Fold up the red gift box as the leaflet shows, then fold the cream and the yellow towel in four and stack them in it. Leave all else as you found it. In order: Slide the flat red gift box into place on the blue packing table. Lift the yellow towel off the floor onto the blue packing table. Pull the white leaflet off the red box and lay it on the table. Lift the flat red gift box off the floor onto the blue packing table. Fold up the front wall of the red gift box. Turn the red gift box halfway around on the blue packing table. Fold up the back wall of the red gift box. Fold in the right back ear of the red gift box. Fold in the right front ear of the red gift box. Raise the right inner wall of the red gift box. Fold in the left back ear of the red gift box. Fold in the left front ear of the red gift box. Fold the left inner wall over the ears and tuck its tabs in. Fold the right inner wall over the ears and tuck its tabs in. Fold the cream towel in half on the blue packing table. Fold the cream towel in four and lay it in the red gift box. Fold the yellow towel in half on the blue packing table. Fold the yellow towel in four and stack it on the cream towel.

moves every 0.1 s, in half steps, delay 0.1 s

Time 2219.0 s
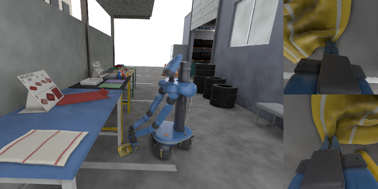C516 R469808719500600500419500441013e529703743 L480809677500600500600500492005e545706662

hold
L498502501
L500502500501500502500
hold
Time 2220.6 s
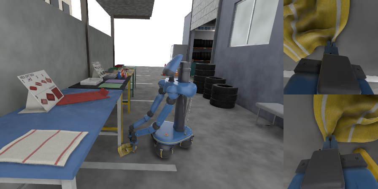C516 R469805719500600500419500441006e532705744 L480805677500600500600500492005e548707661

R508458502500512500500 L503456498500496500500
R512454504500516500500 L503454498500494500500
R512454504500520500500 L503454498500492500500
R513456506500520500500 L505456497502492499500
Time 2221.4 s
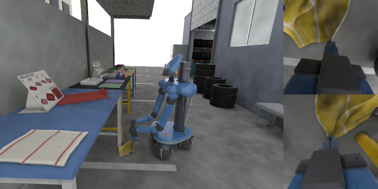C516 R474784721500600500407500464006e547711750 L482784676500600500600500501005e558711658

R506454501500512500500 L503456498
R506454501500512500500 L501454497500496500500
R504454502500510500500 L501454497500494500500
R504454502500510500500 L501454497
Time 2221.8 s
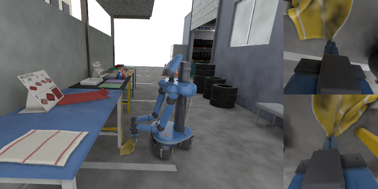C516 R475774721500600500404500472006e550712751 L482774675500600500600500505005e560712658

R505454504500512500500 L502454499499496498500
R507454503499512498500 L502454499499496498500
R506454501501510497500 L501454497500496500500
R504454502502510499500 L502454496500496500500
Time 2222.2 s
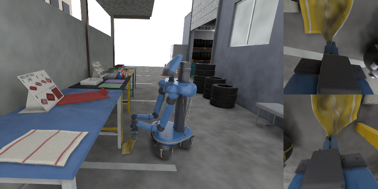C516 R476765722500600500402500479006e550712751 L482765675500600500600500507005e560712658

R504456502500510500500 L503454498500496500500
R504462502500510500500 L502460499500496500500
R504468502500508500500 L499468498500496500500
R503474501500506500500 L499476498
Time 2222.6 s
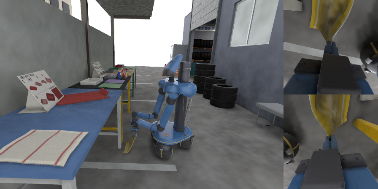C516 R477755722500600500401500487006e550712751 L483755674500600500599500510005e560712658

R503482501 L502482499500498500500
hold
R500498500 L500498500
hold
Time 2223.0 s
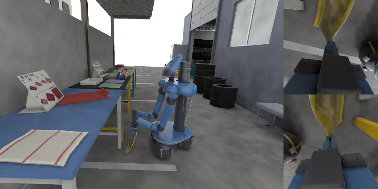C516 R478752722500600500401500488006e550712751 L483753674500600500599500511005e559712658

hold
hold
R500500500500502500500
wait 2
R500498500 L500498500
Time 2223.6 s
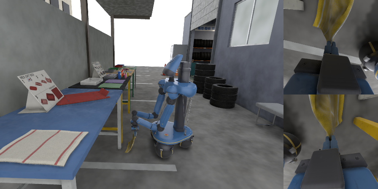C516 R478752722500600500401500489006e550712751 L483753674500600500599500511005e559712658

R500494500 L500494500
R500486500e500488500 L500488500e497488499
R500480500e500478500 L500480500e498476501
R500472500e500470500 L500472500500498500500e498470501
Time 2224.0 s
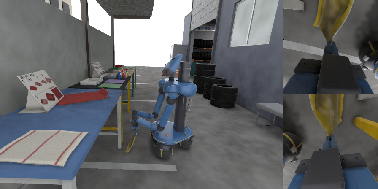C516 R478750722500600500401500489006e550711751 L483751674500600500599500511005e559711658

R500468500e500466500 L500466500e498466501
R500460500e500462500 L500460500e498462501
R500454500e500460500 L500454500e497460499
R500450500e497460499 L500450500e497460499
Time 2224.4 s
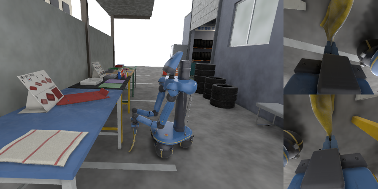C516 R478741722500600500401500489006e550701751 L483741674500600500599500511005e559701658

R500452500e497460499 L500454500e497460499
R500460500e500460500 L500460500e498460501
R500462500e500460500 L500462500e500460500
R500460500e500460500 L500460500e500460500
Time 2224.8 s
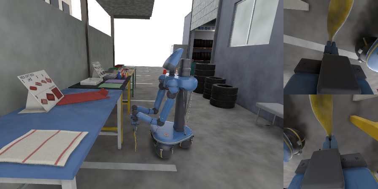C516 R477731722500600500401500489006e549692751 L483732674500600500599500511005e559692658

R500458500e500460500 L502460499e500460500
R500458500e500460500 L500458500e500460500
R500460500e500460500 L500460500e500460500
R500462500e501460502 L500462500e500460500
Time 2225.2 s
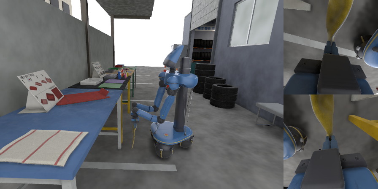C516 R477722722500600500401500489006e549683751 L483722674500600500599500511005e559683658

R500460500e500460500 L500460500e500460500
R501460502e500460500 L500460500e500460500
R500460500e500460500 L500460500e500460500
R500458500e500460500 L502458499e500460500
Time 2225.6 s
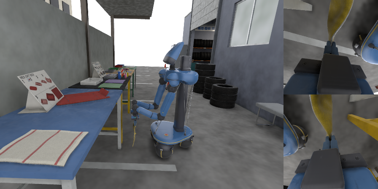C516 R477713722500600500401500489006e549675751 L483714674500600500599500511005e559674658

R500458500e500460500 L500458500e500460500
R500460500e500460500 L500460500e500460500
R500462500e500460500 L500462500e500460500
R500460500e500460500 L500460500e500460500
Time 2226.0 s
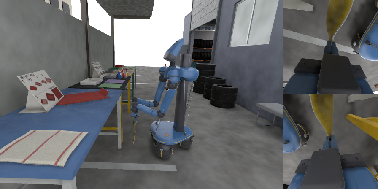C516 R477705722500600500401500489006e549666751 L483705674500600500599500511005e559665658

R500460500e500460500 L500460500e500460500
R500460500e500460500 L500460500e500460500
R500458500e500460500 L500458500e500460500
R500460500e500460500 L500460500e500460500
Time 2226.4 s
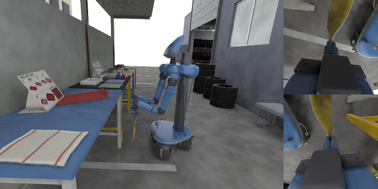C516 R477696722500600500401500489006e549657751 L483696674500600500599500511005e559656658

R500460500e500460500 L500460500e500460500
R502460499e500460500 L500460500e500460500
R502460499e500460500 L500460500e500460500
R500458500e500460500 L500458500e500460500
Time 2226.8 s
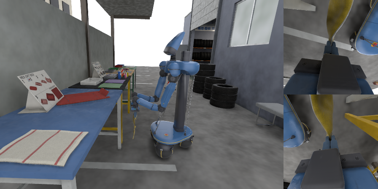C516 R478687722500600500401500489006e549648751 L483687674500600500599500511005e559648658

R500460500e500460500 L500460500e500460500
R500458500e500460500 L500458500e500460500
R501460502e500460500 L502460499e500460500
R500460500e500460500 L500460500e500460500
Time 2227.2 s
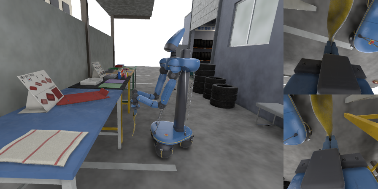C516 R478679722500600500401500489006e549641751 L483679674500600500599500511005e559641658

R500462500e500460500 L500462500e500460500
R500464500e500460500 L501464502e500460500
R500468500e503460501 L501468502e502460499
R500474500e503464501 L500474500e502464499
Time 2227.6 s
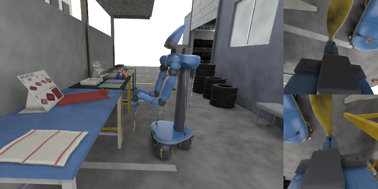C516 R477670722500600500401500489006e550630751 L483670674500600500599500511005e559630658

R500480500e503478501 L500480500e500476500
R500488500e500490500 L500488500e500490500
hold
R500498500
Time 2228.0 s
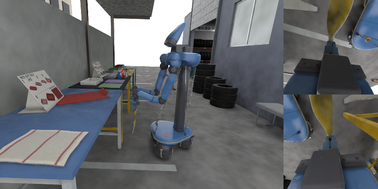C516 R477667722500600500401500489006e550627751 L483668674500600500599500511005e559626658

hold
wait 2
R500492500 L500494500
R500486500e500486500 L500486500e500486500
R500478500e500476500 L500478500e500476500
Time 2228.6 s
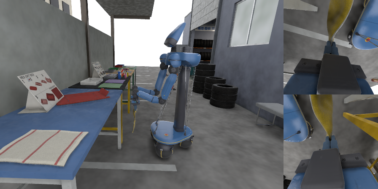C516 R477666722500600500401500489006e550626751 L483666674500600500599500511005e559626658

R500472500e501470502 L502472499e500470500
R501466502e500466500 L502466499e500466500
R500458500e500460500 L500458500e498460501
R500452500e500458500 L500452500e497458499
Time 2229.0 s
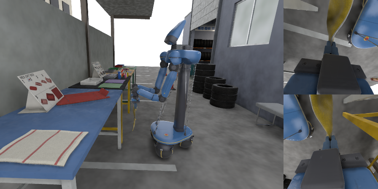C516 R477660723500600500401500489006e550621751 L483660674500600500599500511005e559620658

R500446500e497458499 L500446500e496458500
R500452500e499460498 L500452500e497458499
R502458499e500460500 L500458500e498458501
R502460499e500460500 L500460500e500460500
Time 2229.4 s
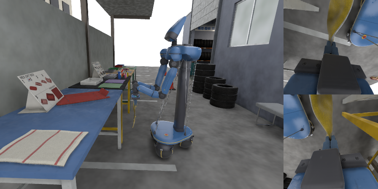C516 R478648722500600500401500489006e549609751 L483648674500600500599500511005e559609658

R500458500e500460500 L500458500e500460500
R500460500e500460500 L500462500e500460500
R500460500e500460500 L500460500e500460500
R500458500e500460500 L502458499e500460500
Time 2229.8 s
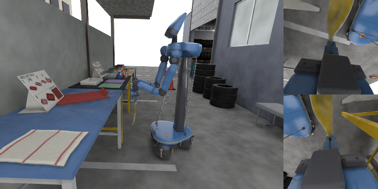C516 R478639722500600500401500489006e549600751 L483639674500600500599500511005e559600658

R500458500e500460500 L502458499e500460500
R500462500e500460500 L500462500e500460500
R500460500e500460500 L500458500e498460501
R501458502e500460500 L501458502e498460501
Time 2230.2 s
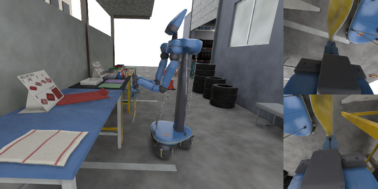C516 R477630722500600500401500489006e549591751 L483630674500600500599500511005e559591658

R500460500e500460500 L501460502e500460500
R500462500e500460500 L500462500e500460500
R500462500e500460500 L500462500e500460500
R500458500e500460500 L500458500e500460500
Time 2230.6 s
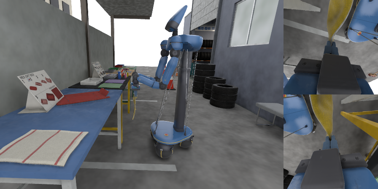C516 R477621722500600500401500489006e549582751 L483622674500600500599500511005e559582658

R500458500e500460500 L500458500e500460500
R500460500e500460500 L500462500e500460500
R502460499e500460500 L502460499e500460500
R502460499e500460500 L502460499e500460500
